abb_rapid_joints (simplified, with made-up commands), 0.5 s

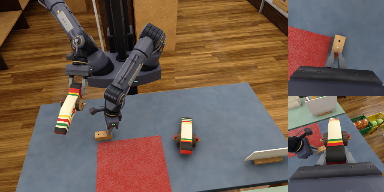R joints -19 3 1 127 -77 40 86, 455 -213 1007, 67 -20 -71, -28 -96 0, 48. L joints -22 63 8 64 -17 54 -45, 568 -92 841, 5 -25 -97, -99 -17 -1, 12. Torso joints 457. Base. Camera 1282 38 1717, -73 5 -69, 11 99 -5
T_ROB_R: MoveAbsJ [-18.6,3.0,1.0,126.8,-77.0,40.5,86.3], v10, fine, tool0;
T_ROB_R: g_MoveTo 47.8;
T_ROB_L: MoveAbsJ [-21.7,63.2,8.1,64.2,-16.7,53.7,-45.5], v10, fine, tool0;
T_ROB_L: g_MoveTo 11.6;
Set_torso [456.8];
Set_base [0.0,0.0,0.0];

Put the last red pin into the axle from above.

T_ROB_R: MoveAbsJ [-18.7,3.1,1.2,126.8,-77.6,40.7,87.0], v10, fine, tool0;
T_ROB_R: g_MoveTo 37.8;
T_ROB_L: MoveAbsJ [-22.0,62.0,8.3,63.9,-16.5,55.2,-45.4], v20, fine, tool0;
T_ROB_L: g_MoveTo 0.3;
Set_base [-0.1,-0.1,0.0];
